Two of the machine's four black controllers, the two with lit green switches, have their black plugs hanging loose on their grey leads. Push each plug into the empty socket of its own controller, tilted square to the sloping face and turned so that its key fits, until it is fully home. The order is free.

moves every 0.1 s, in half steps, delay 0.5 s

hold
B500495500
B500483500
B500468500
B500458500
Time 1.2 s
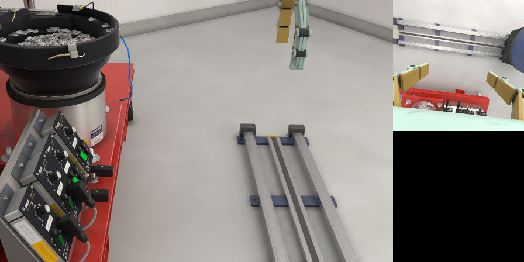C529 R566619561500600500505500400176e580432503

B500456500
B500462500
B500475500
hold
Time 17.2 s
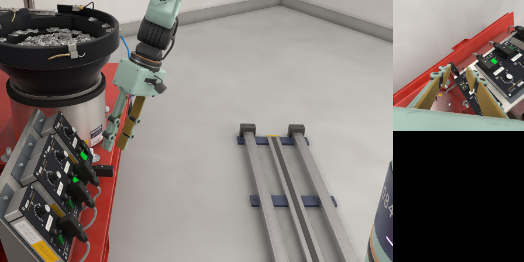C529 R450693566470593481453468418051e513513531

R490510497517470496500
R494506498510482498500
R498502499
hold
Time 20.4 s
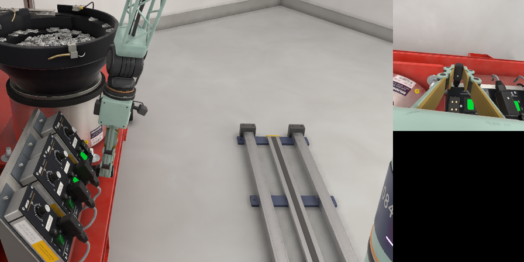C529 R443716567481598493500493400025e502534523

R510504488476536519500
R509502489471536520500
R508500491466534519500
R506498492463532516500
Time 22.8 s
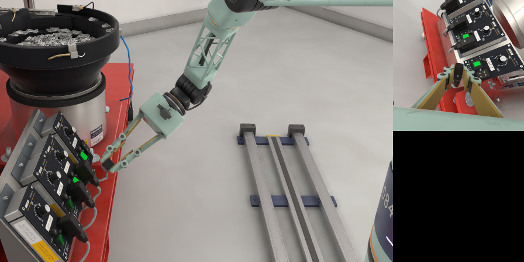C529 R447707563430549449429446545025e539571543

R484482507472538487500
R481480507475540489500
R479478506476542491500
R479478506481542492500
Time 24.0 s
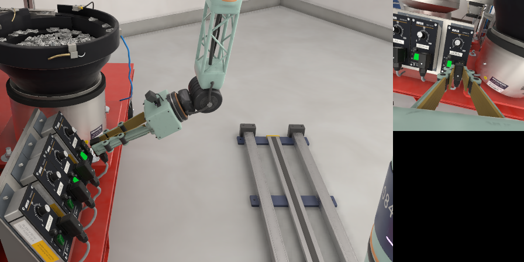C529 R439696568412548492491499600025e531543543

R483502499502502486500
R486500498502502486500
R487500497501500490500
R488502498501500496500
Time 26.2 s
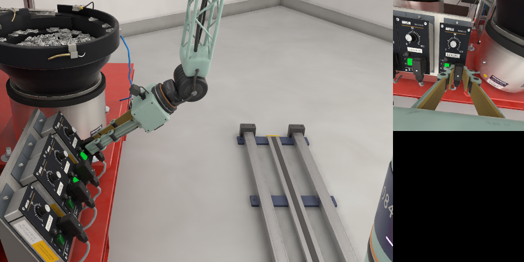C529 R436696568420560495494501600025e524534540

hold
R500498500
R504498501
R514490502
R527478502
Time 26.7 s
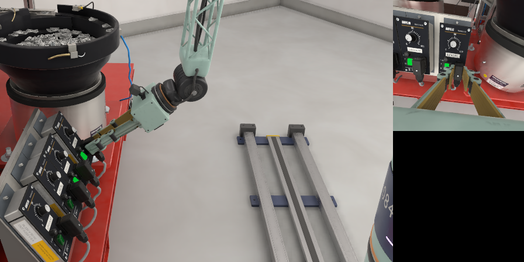C529 R435696568420560495494501600036e523534540

R547462503
R566452503
R576444506
R577444504
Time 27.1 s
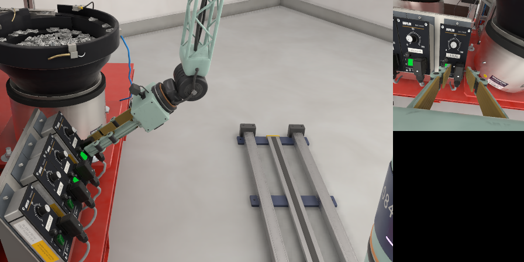C529 R436695568420560495495500600052e524532540

R566452503
R548464501
R526482501
hold
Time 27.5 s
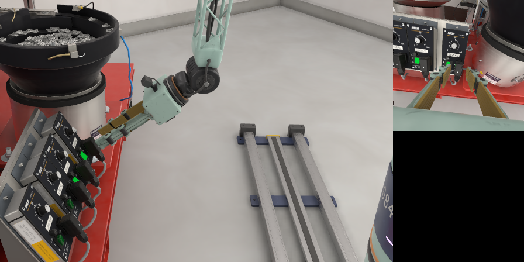C529 R448686569420559497496500600052e533520544

hold
hold
hold
hold
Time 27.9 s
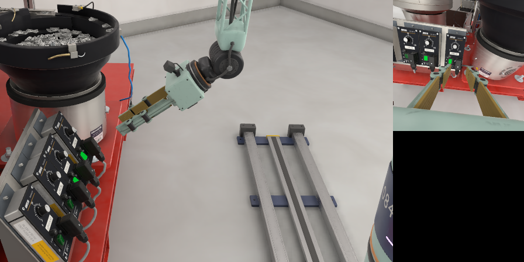C529 R461676570420559496495500600052e541511547

hold
hold
hold
hold
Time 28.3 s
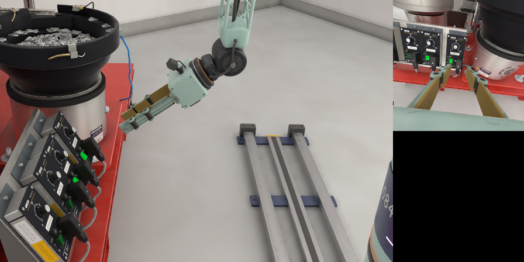C529 R461676570420560495495500600052e541512548

hold
hold
hold
hold
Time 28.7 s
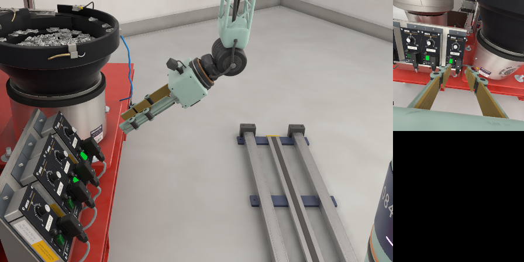C529 R461676570420560495495501600052e541512548

hold
hold
hold
hold
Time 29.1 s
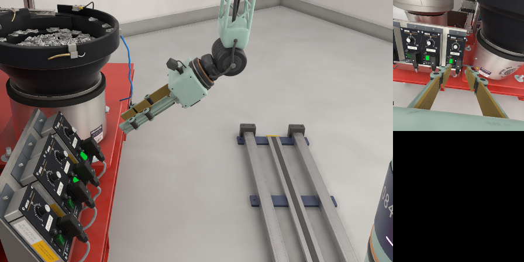C529 R461676570420560495495501600052e541512548

done
